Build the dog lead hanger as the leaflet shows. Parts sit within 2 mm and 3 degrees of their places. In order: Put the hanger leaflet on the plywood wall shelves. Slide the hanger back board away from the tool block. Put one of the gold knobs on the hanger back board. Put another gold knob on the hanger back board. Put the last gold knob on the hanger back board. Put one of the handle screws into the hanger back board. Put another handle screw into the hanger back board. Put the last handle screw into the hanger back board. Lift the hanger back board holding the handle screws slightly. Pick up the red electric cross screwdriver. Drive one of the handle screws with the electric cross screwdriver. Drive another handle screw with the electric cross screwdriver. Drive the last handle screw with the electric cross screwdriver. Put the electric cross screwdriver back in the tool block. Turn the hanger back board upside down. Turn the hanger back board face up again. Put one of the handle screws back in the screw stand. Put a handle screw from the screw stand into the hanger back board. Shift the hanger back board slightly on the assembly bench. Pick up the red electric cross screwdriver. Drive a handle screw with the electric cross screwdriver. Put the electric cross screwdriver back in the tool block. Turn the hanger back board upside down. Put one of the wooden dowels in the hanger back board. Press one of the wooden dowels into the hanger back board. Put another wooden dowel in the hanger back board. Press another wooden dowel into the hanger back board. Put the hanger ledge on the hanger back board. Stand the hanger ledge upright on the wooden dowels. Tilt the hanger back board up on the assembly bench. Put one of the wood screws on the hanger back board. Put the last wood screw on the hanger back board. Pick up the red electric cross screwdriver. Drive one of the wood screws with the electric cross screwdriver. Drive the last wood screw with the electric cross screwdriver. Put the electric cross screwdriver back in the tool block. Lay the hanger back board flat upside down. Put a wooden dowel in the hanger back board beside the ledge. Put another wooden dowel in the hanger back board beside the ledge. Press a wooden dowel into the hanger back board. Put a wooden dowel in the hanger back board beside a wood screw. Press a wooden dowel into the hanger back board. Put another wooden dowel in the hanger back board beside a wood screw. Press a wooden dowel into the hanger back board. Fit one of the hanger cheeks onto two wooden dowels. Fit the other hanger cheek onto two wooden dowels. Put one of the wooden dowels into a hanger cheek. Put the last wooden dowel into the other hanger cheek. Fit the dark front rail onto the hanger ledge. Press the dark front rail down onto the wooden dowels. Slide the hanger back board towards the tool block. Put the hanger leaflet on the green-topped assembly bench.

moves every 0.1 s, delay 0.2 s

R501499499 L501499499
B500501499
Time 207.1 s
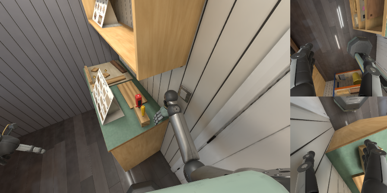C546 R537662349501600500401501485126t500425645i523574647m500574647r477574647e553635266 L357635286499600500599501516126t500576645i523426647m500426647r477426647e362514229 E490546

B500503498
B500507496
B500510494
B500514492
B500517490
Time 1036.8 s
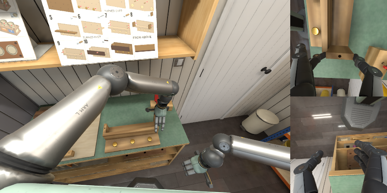C547 R571684276500600500401500485083t500449645i523550647m500549647r477550647e634582253 L518661345487599498487500599066t500546645i523411640m500462646r477421645e471553315 E502547

R499499499
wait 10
L499499498
L500499498
hold
L499499499
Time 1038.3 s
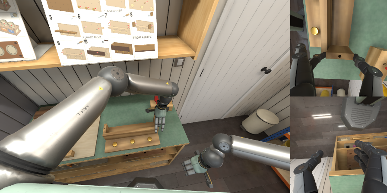C547 R571684276500600500401500485083t500449645i523550647m500549647r477550647e634582253 L518663345487599498487500599066t500546645i523411640m500462646r477421645e471554315 E502547

hold
hold
L499500498
L499502498
L499503498
L500502498
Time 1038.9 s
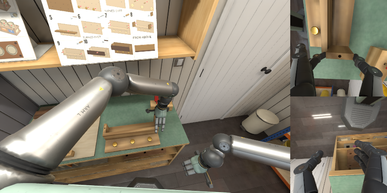C547 R571684276500600500401500485083t500449645i523550647m500549647r477550647e634582253 L519663344487599498487500599066t500546645i523411640m500462646r477421645e472554315 E502547

hold
hold
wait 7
L498500499
hold
L498501499501499499500
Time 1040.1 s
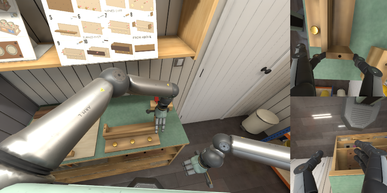C547 R571684276500600500401500485083t500449645i523550647m500549647r477550647e634582253 L519665344487599498487500599066t500546645i523411640m500462646r477421645e472555314 E502547

L499501498
L499501498500500500500e501509499
L499501498
L499501499
L499502499
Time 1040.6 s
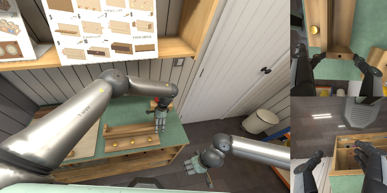C547 R571684276500600500401500485083t500449645i523550647m500549647r477550647e634582253 L519666344487599498487500599066t500546645i523411640m500462646r477421645e471557315 E502547

hold
L499503499
hold
hold
hold
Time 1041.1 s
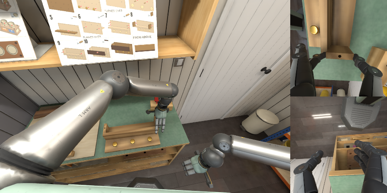C547 R571684276500600500401500485083t500449645i523550647m500549647r477550647e634582253 L519666344487599498487501599066t500546645i523411640m500462646r477421645e472558315 E502547

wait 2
Lt500493500m500511499
Lt500499500m500501500
Lt500501500m500499500
hold
L499503498t500501500m500499501
Lt500501500m500498501
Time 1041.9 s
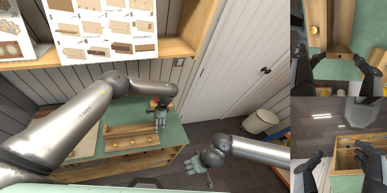C547 R571684276500600500401500485083t500449645i523550647m500549647r477550647e634582253 L519666345487599498487501599069t500547645i523411640m500461646r477421645e472558314 E502547

Lt500505500i500499499m500494501r500498499
Lt500506500i500493495m500489501r500488493
Lt500505500i500494496m500487501r500486492
Lt500501500i500489491m500486501r500486492
Lt500498500m500486501r500489492
Lt500497500i500493494m500485501r500490492
Li500495496m500485500
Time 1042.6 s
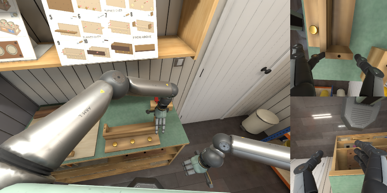C547 R571684276500600500401500485083t500449645i523550647m500549647r477550647e634582253 L519666345487599498487500599077t500553645i523406636m500458646r477408638e472558314 E502547

Li500496497m500484500r500495496
Lm500483500r500497498
L499503495m500482500
Lm500481500
Lm500481499
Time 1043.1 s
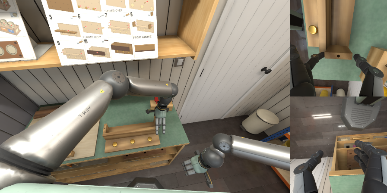C547 R571684276500600500401500485083t500449645i523550647m500549647r477550647e634582253 L519666345487599498486500599076t500550645i523397629m500456646r477397629e472558314 E502547

Lm500481499
hold
hold
Lm500483498
L499499495
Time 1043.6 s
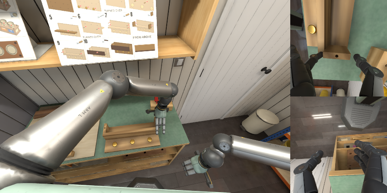C547 R571684276500600500401500485083t500449645i523550647m500549647r477550647e634582253 L519666345487599498486500599081t500550645i523397629m500452647r477397629e472558314 E502547

L499490495
L499484498m500501500
L498485498m500512501
L498491496500500499500m500513501
L499496494500500498500m500509501
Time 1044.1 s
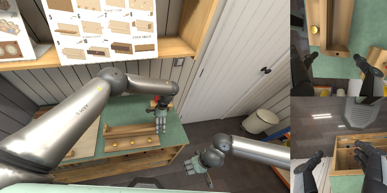C547 R571684276500600500401500485083t500449645i523550647m500549647r477550647e634582253 L519662344487599498487500599092t500550645i523397629m500440646r477397629e470555315 E502547

L499498488501500496500
L499499481501499494500
L499499478501499493500m500501500
L500500479501500493500
L499501484501500495500
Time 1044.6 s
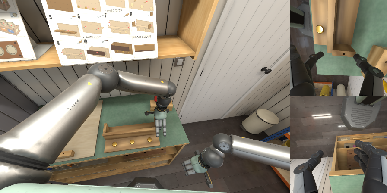C547 R571684276500600500401500485083t500449645i523550647m500549647r477550647e634582253 L519660338494600499486500599081t500550645i523397629m500451647r477397629e463553318 E502547

L499502491
L499504496500500499500
L499507498
L498509498
L498510498
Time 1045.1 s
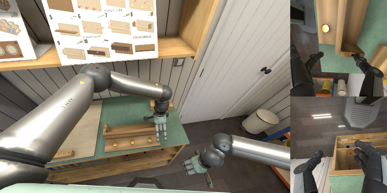C547 R571684276500600500401500485083t500449645i523550647m500549647r477550647e634582253 L519662333500600500486500599081t500550645i523397629m500452647r477397629e456554319 E502547

L498512498
L497514499t500499500
L497514499
hold
Lt500499501
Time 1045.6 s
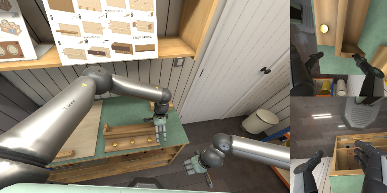C547 R571684277500600500401500485083t500449645i523550647m500549647r477550647e634582254 L519665333500600503486497599081t500550644i523397629m500452647r477397629e457557320 E502547

hold
Lt500499502
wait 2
L497511498
L497514498
L496516498
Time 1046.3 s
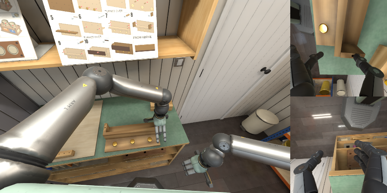C547 R571684277500600500401500485083t500449645i523550647m500549647r477550647e634582254 L519666334500600505486495599080t500550645i523397629m500452647r477397629e457557320 E502547

L496517498
L496516499t500499502
hold
hold
hold
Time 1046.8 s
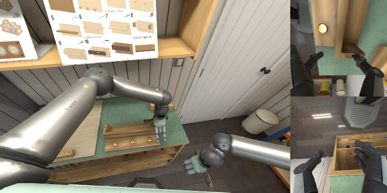C547 R571684277500600500401500485083t500449645i523550647m500549647r477550647e634582255 L520667334500600506486494599081t500550645i523397629m500452647r477397629e457558321 E502547

hold
L496506499
L497497499
L498488499
L498480498
L499478497t500500499
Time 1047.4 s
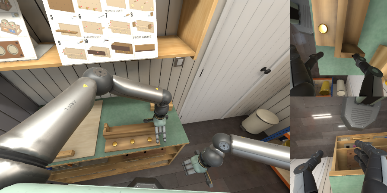C547 R571684277500600500401500485083t500449645i523550647m500549647r477550647e634582255 L519666334500600505486495599080t500550646i523397629m500452647r477397629e457557320 E502547

L500483497t500501499
L500492498
Lt500501499
L499500500
hold
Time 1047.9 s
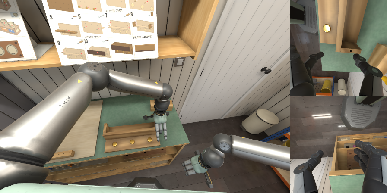C547 R571684276500600500401500485083t500449645i523550647m500549647r477550647e634582253 L520658332500600501486499599080t500549646i523397629m500452647r477397629e455553320 E502547

hold
Lt500504501m500496501
Lt500513502m500488501
Lt500518502m500480501
Lt500521499m500479499
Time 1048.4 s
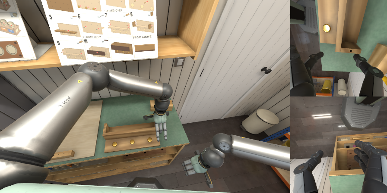C547 R571684276500600500401500485083t500449645i523550647m500549647r477550647e634582253 L519658332500600500486500599081t500550645i523397629m500452647r477397629e455553319 E502547

hold
Lt500509498
Lt500505499
hold
L497499498t500499500m500501500
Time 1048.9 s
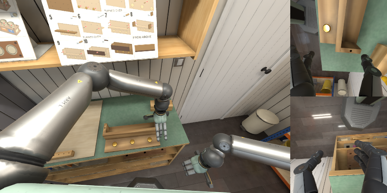C547 R571684276500600500401500485083t500449645i523550647m500549647r477550647e634582253 L519658332500600500486500599126t500573646i523397629m500427647r477397629e455553320 E502547

L488499497t500494500m500505500e492496502
L476499495500501500500t500491500m500508500
L463499492t500489500m500510500
L454500489500502500500t500490499m500510499
L447500488500503500500t500492499m500511499
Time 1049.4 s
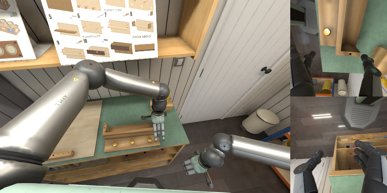C547 R571684276500600500401500485083t500449645i523550647m500549647r477550647e634582253 L514658331500600500486500599121t500570646i523397629m500432647r477397629e450551320 E502547

L445500487t500494500m500511500
L445500487499502500500t500495500m500511500e450493495
L445500487499503500500t500494500m500511500e452493491
L444500487500504500500t500493500m500511496e453492488
L444500487500504500500t500492499m500511491e452496484
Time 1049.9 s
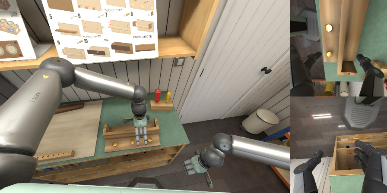C547 R571684276500600500401500485083t500449645i523550647m500549647r477550647e635581253 L491658326500600500490500599095t500559645i523397629m500446647r477397629e425549320 E502547

L444498488500503500500t500491499m500511487e450495480
L445501487499503501500t500491498m500510488e453496478
L445499488499503500500t500491494m500510492e451502472
L445500487500503500500t500491492m500510497e449509466
L446501487500503500500t500491489m500510499e453508463
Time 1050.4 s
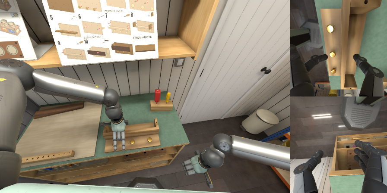C547 R571684276500600500401500485083t500449645i523550647m500549647r477550647e635582253 L459659319500600500497500600064t500548644i523397629m500467634r477397629e398546311 E502547

L444501486500504501500t500490488m500510499e453511457
L445501487499504501500t500490492m500505500
L445503487499503500500t500492496m500505500
L446504488500503500500t500493499m500504500
Re499501501 L447504488500503500500t500494500e472509450
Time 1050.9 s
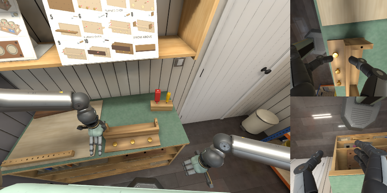C547 R571684276500600500401500485083t500449645i523550647m500549647r477550647e635582253 L433659313500600499503501600037t500534631i523397629m500479631r477397629e372550289 E502547

L446504488500503501500t500493500
L445505486500503501500
L447505487500503500500t500495500
L447504487500503500500t500496500
L446504487500503500500t500496500
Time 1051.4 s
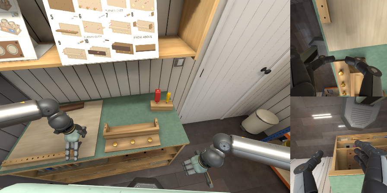C547 R571684276500600500401500485083t500449645i523550647m500549647r477550647e635582253 L400662307500600498509502600022t500523629i523397629m500484630r477397629e357553262 E502547

L447505488500503501500t500499499m500503499
L446505488500503501500t500496497i500503502m500509496r500503502
L447504488500503500500t500498500i500501500m500499500r500501500
L447504487500503500500i500499499m500497501r500499499
L447504487500503501500i500498498
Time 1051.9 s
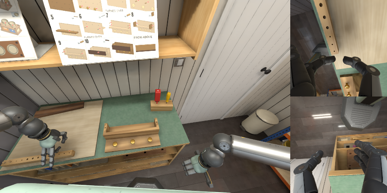C547 R571684276500600500401500485083t500449645i523550647m500549647r477550647e635582254 L374665301500600498514502599017t500519629i523397629m500485630r477397629e353555242 E502547

L446505487500503501500
L448505488500503500500
L447504487500503500500e501503501
L448504488500503501500
L449504488500503501500
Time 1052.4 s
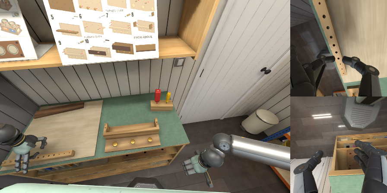C547 R571684277500600500401500485083t500449645i523550647m500549647r477550647e635582254 L342668294500600497520503598016t500518629i523398629m500484630r477397629e353555236 E502547

L449505487500503501500
L449504488500503501500
L450504488500503500500
L455504489500502500500
L463505491500501501500
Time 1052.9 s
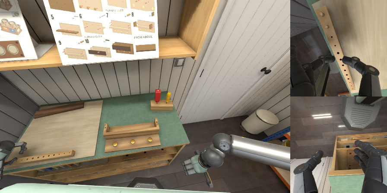C547 R571684277500600500401500485083t500449645i523550647m500549647r477550647e635582254 L316670289500600497525503597016t500518629i523398629m500484630r477397629e353556243 E502547

L476508493500501501500
L489510496500501501500
L497507497e503511505
hold
hold
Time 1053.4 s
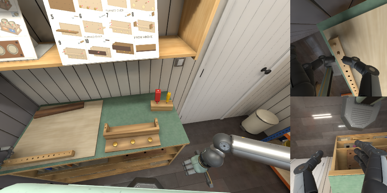C547 R572684276500600500401500485083t500449645i523550647m500549647r477550647e636582253 L296675284500600496529503596016t500518629i523398629m500484630r477397629e357563257 E502547

hold
hold
hold
hold
hold
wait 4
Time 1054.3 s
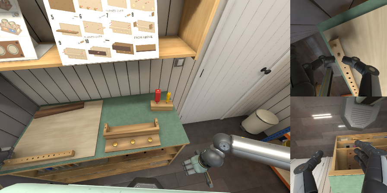C547 R572684276500600500401500485083t500449645i523550647m500549647r477550647e636582253 L296676284500600497529503596016t500518629i523398629m500484630r477397629e357564257 E502547

hold
L502498500
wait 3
L503505498
L504511497500500501500
L503512498
L502509499
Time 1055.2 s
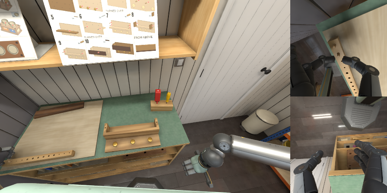C547 R572684276500600500401500485083t500449645i523550647m500549647r477550647e635582253 L296676284500600497529503596016t500518629i523398629m500484630r477397629e357564257 E502547

L502505499
hold
hold
hold
hold
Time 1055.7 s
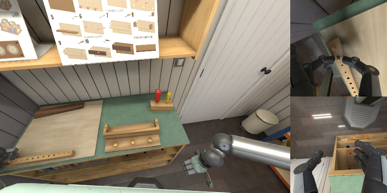C547 R572684276500600500401500485083t500449645i523550647m500549647r477550647e636582253 L297681284499600497529504596016t500518629i523398629m500484630r477397629e357566257 E502547

L500499499t500496500m500503501
Lt500494500m500505501
Lm500505500
L501498499t500496500m500506500
L500493499t500496500m500506500
L500486499t500501499m500501499
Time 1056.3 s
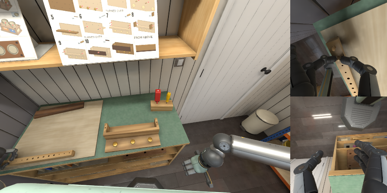C547 R572684276500600500401500485083t500449645i523550647m500549647r477550647e636582253 L297681284499600497529504596007t500513629i523398629m500488631r477397629e357567258 E502547

L501480499t500499498i500501502m500503497r500502502
L503478499i500504503m500505496r500506505
L504480499t500498498i500506505
L507485501500501500500t500497499i500506505r500506505
L513490502500502500500i500506505r500506505
